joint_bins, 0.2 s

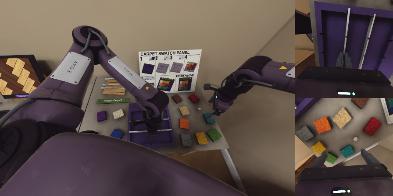R joints 116 37 -127 100 -66 16 -118, 500 -202 943, 0 0 -100, 100 -4 0, 110. L joints 99 22 -118 129 -67 -8 130, 290 76 863, 0 2 -100, 90 44 1, 4. Torso joints 731. Base. Head 22 55. Camera 123 27 1431, 54 22 -82, 37 -93 0

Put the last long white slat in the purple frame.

128 128 128 128 128 128 128 255 127 129 128 129 129 127 131 1 128 128 128 128 128 128
